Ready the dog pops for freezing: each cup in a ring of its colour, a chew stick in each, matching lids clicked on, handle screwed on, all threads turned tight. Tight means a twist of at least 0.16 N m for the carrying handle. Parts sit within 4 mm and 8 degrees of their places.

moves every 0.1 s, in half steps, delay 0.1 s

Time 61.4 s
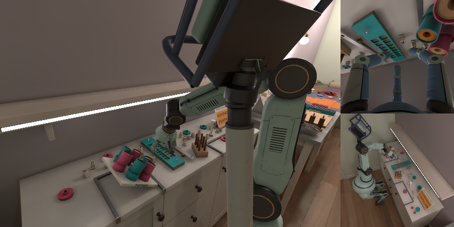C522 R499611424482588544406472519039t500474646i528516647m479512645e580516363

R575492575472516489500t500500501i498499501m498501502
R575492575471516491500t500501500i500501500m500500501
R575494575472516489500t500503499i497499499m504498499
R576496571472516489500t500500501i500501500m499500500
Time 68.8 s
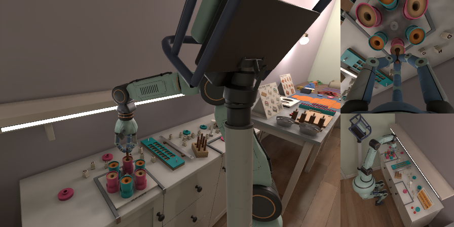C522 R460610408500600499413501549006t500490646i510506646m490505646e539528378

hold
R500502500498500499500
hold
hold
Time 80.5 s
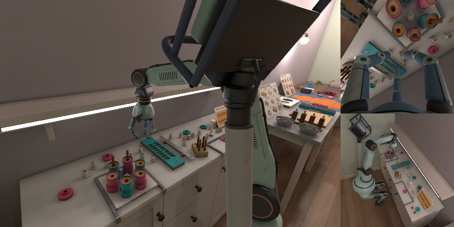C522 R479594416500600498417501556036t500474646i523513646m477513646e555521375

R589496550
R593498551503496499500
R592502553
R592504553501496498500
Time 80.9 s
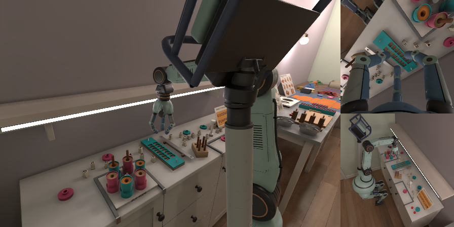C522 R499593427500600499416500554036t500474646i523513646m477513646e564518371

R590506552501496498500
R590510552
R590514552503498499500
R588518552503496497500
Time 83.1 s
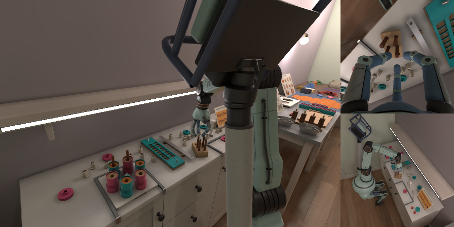C522 R547612454500600500412500548029t500478646i520511646m480511646e565519374

R500520500t500504500i496498500m503498500
R500518500t500504500i496498500m504498500
R500514500t500504500i496498500
Rt500504500i496498500m504498500
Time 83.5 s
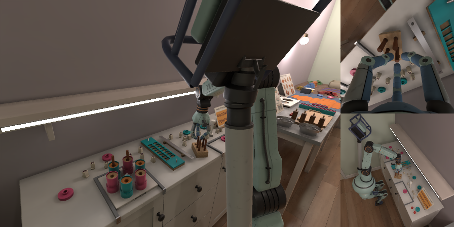C522 R547616454500600499412500548020t500483646i515509646m484509646e564519376

Rt500504500i496498500m504498500
Rt500504500i496498500
Rt500504500i496497500m504498500
Rt500504500i496497500m504498500
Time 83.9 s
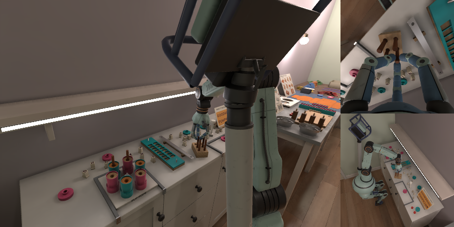C522 R547616454500600500412500548010t500488646i511507646m488507646e564519376

R500498500t500500501i498499500m502499500
R500486500t500502499i496498498m504498498
R500472500t500506496i492495495m508496495
R500456500t500509495i489494493m511494493
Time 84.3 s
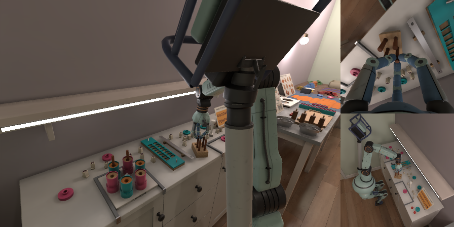C522 R547614454500600500412500548008t500489647i510506647m489506647e564519376

R497442497m510494494
R478432484t500507496
R457430469
R439436453
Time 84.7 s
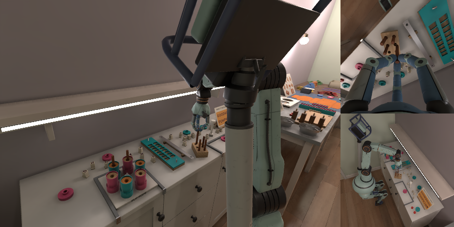C522 R544601452500600500412500548006t500490646i509505646m490506646e565518371

R427448445
R420456441
R417464438
R417468438499500502500
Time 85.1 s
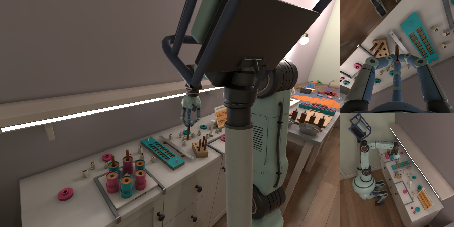C522 R528590440501600500412501548006t500490646i509505646m490506646e568517364

R416472435
R414476434
R411478436
R413480436
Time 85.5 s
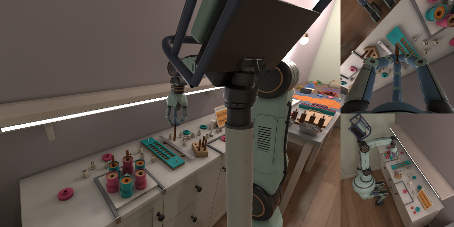C522 R510583426501600501412500548006t500490646i509505646m490506646e571516364

R412482434
R412486434
R411488436
R411490436
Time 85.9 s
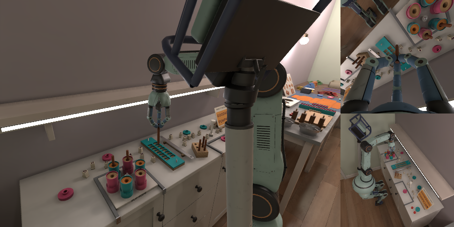C522 R491579411501600501412500548006t500490646i509505646m490506646e568517368

R411494436
R412496434
R414500434
R413506436497500501500
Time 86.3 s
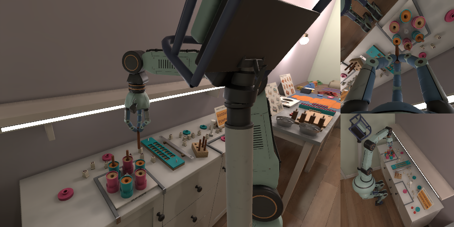C522 R472578397501600501412500548006t500490646i509505646m490506646e556520372

R413514436
R424524444
R438532453
R463532471
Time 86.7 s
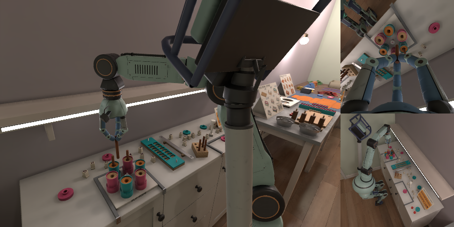C522 R454581384501600500412501548006t500490646i509505646m490506646e541526372

R485526489
R495516496
R498506499499500502500
hold
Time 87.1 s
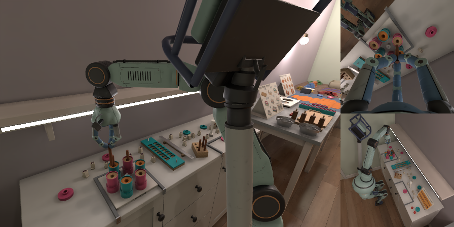C522 R450586381501600500412501548006t500490646i509505646m490506646e536528371

hold
hold
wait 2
R502524501
R502546501499500502500
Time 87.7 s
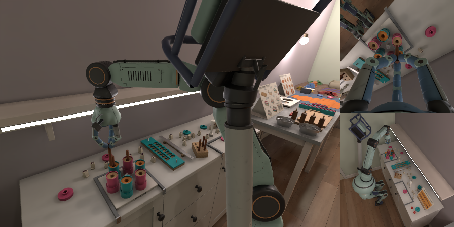C522 R450586381500600500412500548006t500490646i509505646m490506646e537527371

R500552500497500501500
R500548500
R500542500
R500536500
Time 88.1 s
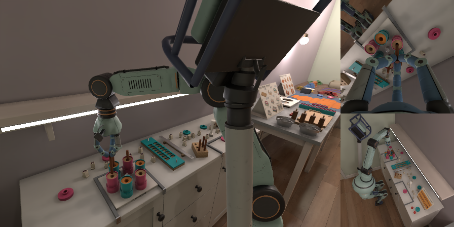C522 R451597381500600499412500548006t500490646i509505646m490506646e537527371

R499544502
R499554502
R500548500
R501536498
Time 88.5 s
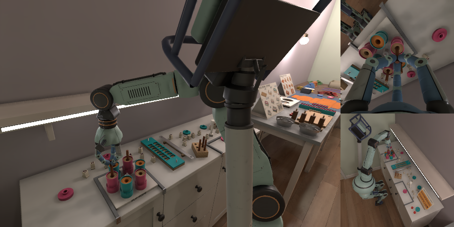C522 R450607381500600499412500548006t500490646i509505646m490506646e536528372

R500518500m509494495
hold
hold
hold
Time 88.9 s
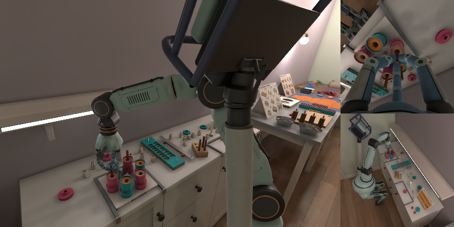C522 R451611381500600499412500548006t500490646i509505646m489505646e535529372

R500498500t500504498i495497497m505497497
R500496500t500501500i499500500m501500500
R500486500t500498500i502501500m498501500
R504472501t500496500i504502500m496502500
R518456510t500489500i510506500m491505500
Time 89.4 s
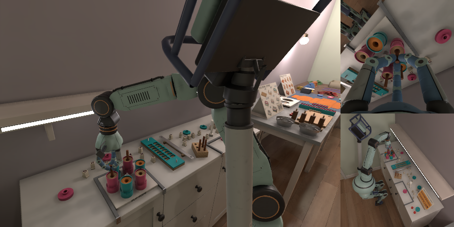C522 R450610381500600499412500548009t500488646i510506647m488506646e535528372

R535448522t500486500i512507500m489507500
R557452539500502500500t500490500m492505500
R576460552500504500500i505503500
R585468555500504500500
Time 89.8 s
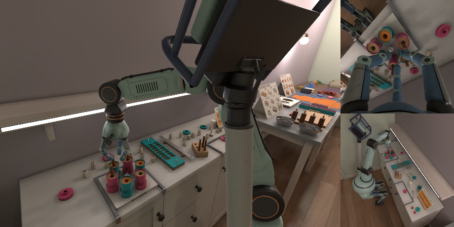C522 R458600386499600499413500549033t500475646i521512646m479512646e543525373

R588476558501504498500
R587484557
R587488557501504498500
R590490559
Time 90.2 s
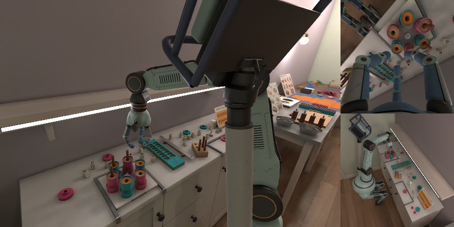C522 R477594399499600499414500551036t500475646i522513646m477513646e559519372

R590494561503504499500
R590496561
R588498558501504496500
R590502561
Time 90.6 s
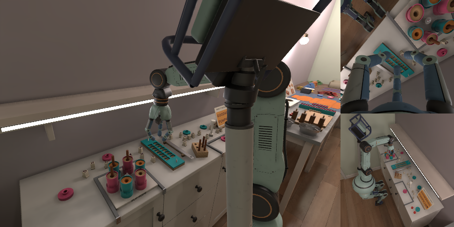C522 R496593412499600499415499553036t500475646i522513646m477513646e570517366

R589506562501504498500
R588506560503504499500
R588510560
R590514561503502497500
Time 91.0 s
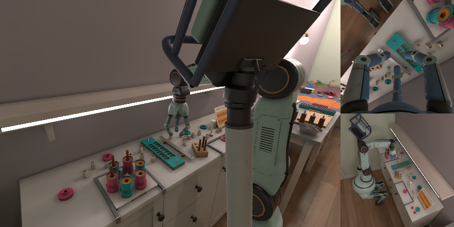C522 R516593424499600499417500556036t500475646i522513646m477513646e573516361

R588518560501504496500
R584522559501504498500
R584530559501504498500
R574538551
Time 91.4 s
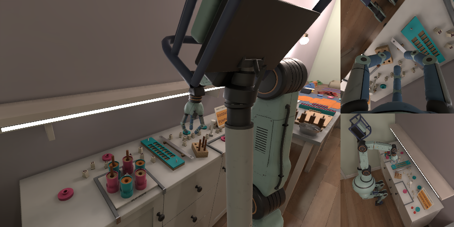C522 R535597437499600499418500558036t500475646i522513646m477513646e570516360

R559544540
R534540524503502499500
R517530514
R505516504
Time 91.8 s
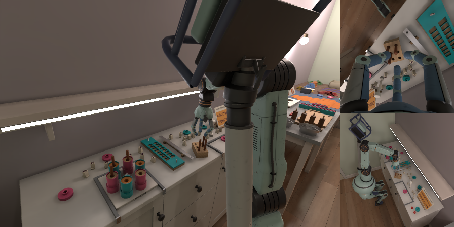C522 R548605446499600499419500559036t500475646i522513646m477513646e567517365

R500506500501500498500
hold
R499500502
hold
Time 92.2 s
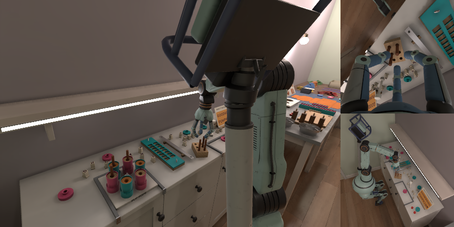C522 R548608446500600500419500559036t500475646i522513646m477513646e567517365

hold
hold
R500512500t500504500i496498500m504498500
R499526502
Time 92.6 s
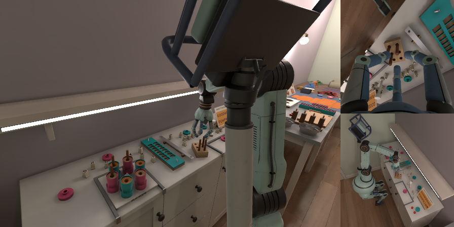C522 R548608446500600500419500559035t500475646i522513646m477513646e567517366

R499532502
R500532500t500504500i496498500m504498500
R500526500i496498500
R500520500t500504500i496498500m504498500
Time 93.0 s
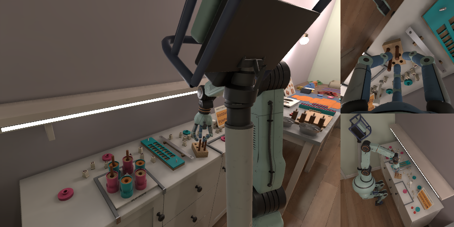C522 R548614446500600500419500559025t500480646i518510646m482510646e566517368

Rt500504500i496498500m504498500
R500502500i496498500m504498500
Rt500504500i496497500m504498500
Rt500504500i496497500m504498500
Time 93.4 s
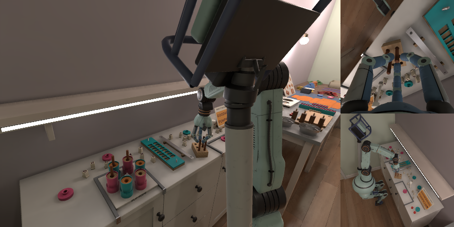C522 R548616446500600500419500559016t500484646i513508647m486508646e566518369

Ri496497500m504498500
Rt500504500i496498500m504498500
Rt500502501i498499500m504497500
R500498500t500502499i496498498m503498498
R500488500t500505497i492495495m507496495
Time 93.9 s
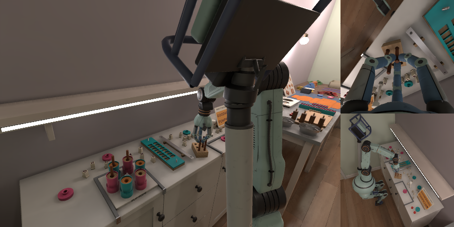C522 R548616446500600500419500559008t500488647i510506647m489506647e566518369

R500472500t500508495i488493493m511494493
R500454500m510494494
R497442497i490494494
R482432490
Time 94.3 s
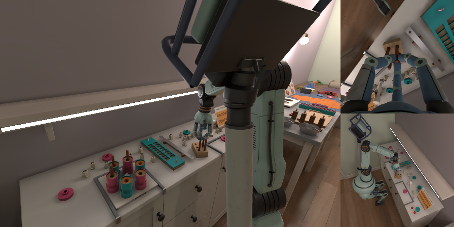C522 R548610447500600500419500559006t500489646i509505646m490506646e566517367

R462434479
R439456461498500499500
R423486446
R417500438498498499500
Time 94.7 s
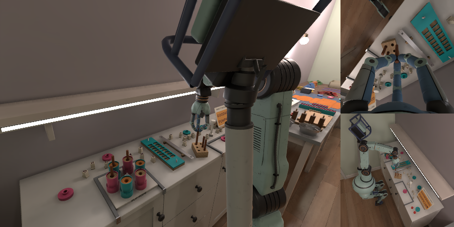C522 R541598442501600500419501559006t500489646i509505646m490506646e568516362

R420506436
R420508434
R421504432
R423498433
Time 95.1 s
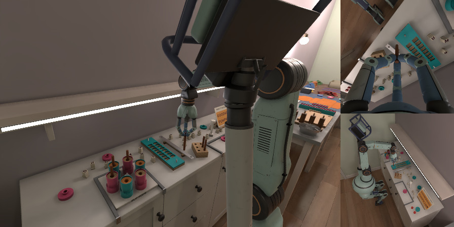C522 R523598428502600500419502559006t500489646i509505646m490506646e573516360

R421494432
R422490431
R424484429
R426478430
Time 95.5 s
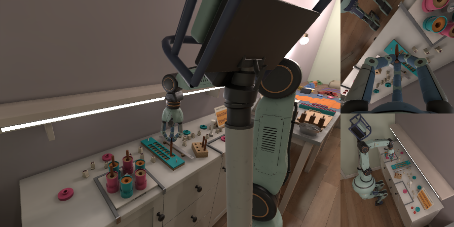C522 R506597413502600500419502558006t500489646i509505646m490506646e574516363

R427474432
R427468432497500503500
R431466434
R441468441499502502500
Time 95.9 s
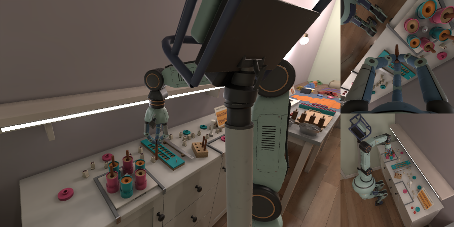C522 R490591398501600500419501558006t500489646i509505646m490506646e570517368

R447474449
R463490465
R477502480499500502500
R490504493
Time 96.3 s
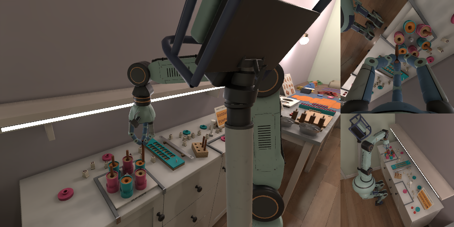C522 R479585387501600500419501559006t500489646i509505646m490506646e564518370

R496502499
hold
hold
hold
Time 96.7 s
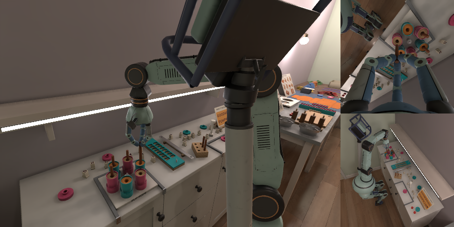C522 R478586386500600500419500559006t500489646i509505646m490506646e563518370

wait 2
R500524500
R500548500
R500554500
R500550500499500502500
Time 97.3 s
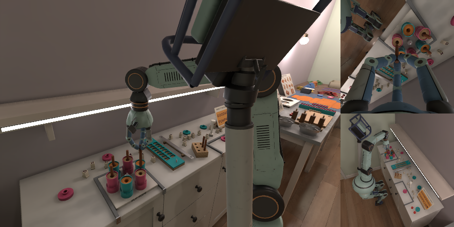C522 R478591386500600500419500559006t500489646i509505646m490506646e562518370

R500540500
R500534500
R498544499
R500556500
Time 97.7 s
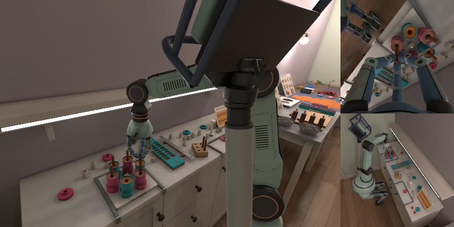C522 R478601386500600500419500559006t500489646i509505646m490506646e561519370

R500550500
R500534500500500500500
R500518500
hold
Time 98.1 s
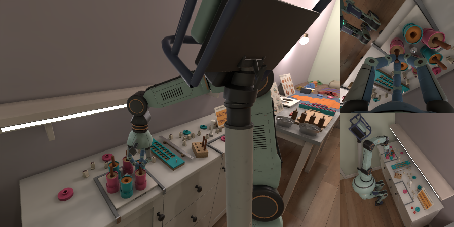C522 R477611386500600500419500559006t500489646i509505646m490506646e558519371

R500500500
hold
hold
hold
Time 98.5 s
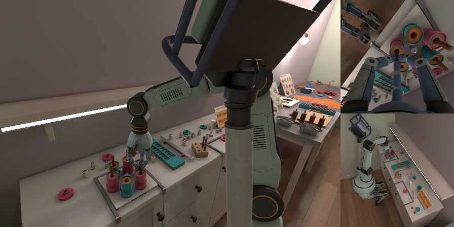C522 R477611386500600500419500559006t500489646i509505646m490505646e558519371

hold
hold
hold
Ri491493494
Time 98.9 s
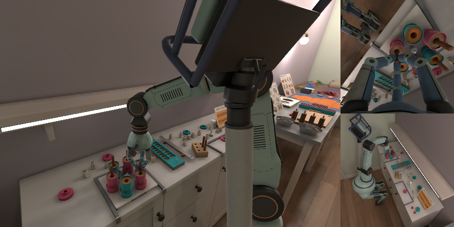C522 R477611386500600500419500559006t500489646i509505646m490505646e558519371

hold
Rt500506497i492494495m508495495
Rt500503499i496498498m504498498
R500498500t500499500i500501500m499500500
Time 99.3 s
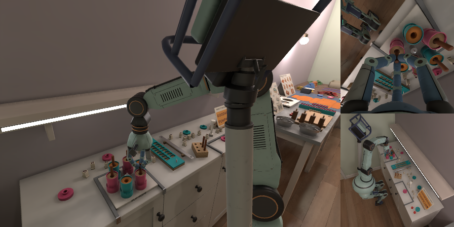C522 R477611386500600500419500559006t500488646i509505646m490505646e558519371

R500490500t500498500i502502500m498501500
R500478500t500496500i504502500m496502500
R515466511t500487500i513507500m489507500
R536456526500498500500i512507500m489507500
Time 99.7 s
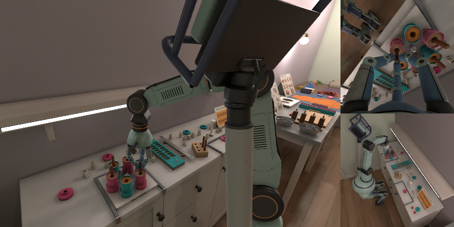C522 R478608387500600500419500559013t500485646i512507646m487507646e559519371

R557464546500496500500
R574482564500496500500
R582498573501496498500i501501500
R581506575503496499500
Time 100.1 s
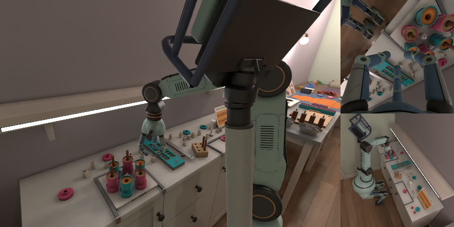C522 R491602398499600499418500557036t500474646i523513646m477513646e569517368

R579510574503496499500
R583512575503494499500
R583512575
R583510575501496498500
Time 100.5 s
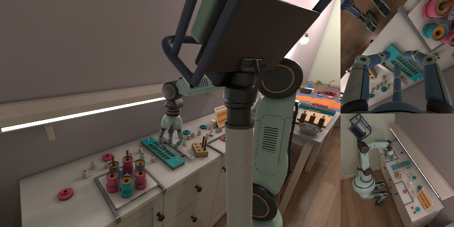C522 R509604414499600500416499554037t500474646i523513646m477513646e575516363

R583510575501496496500
R581510575503496497500
R582510577503496499500
R580508576501496498500
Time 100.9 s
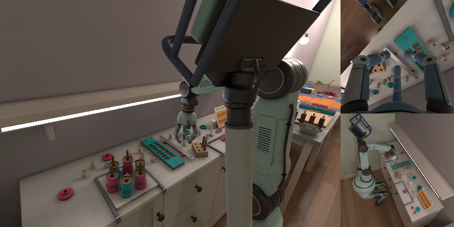C522 R527606430499600500414499551037t500474646i523513646m477513646e572516360

R583506575501496496500
R584506578
R578504571503498499500
R568502564501496498500
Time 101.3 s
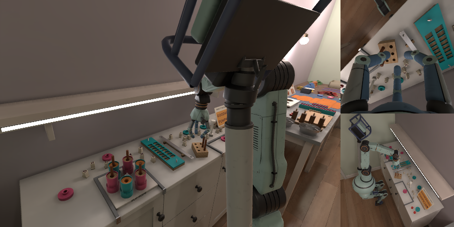C522 R545607446499600499413500550037t500474646i523513646m477513646e567517366

R552500548
R536502533
R518502516
hold
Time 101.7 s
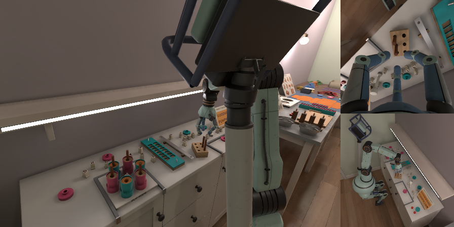C522 R555607455500600499412500548037t500474646i523513646m477513646e565519373

hold
R500500500
hold
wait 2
R501514498t500504500i496498500m503498500
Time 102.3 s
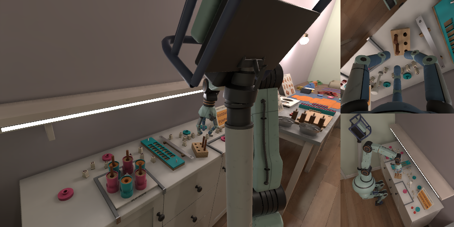C522 R555607456500600500412500548037t500474646i523513646m477513646e565519373

R501528498
R500532500t500504500i496498500m503498500
R500532500t500504500i496498500m504498500
R500526500t500504500i496498500
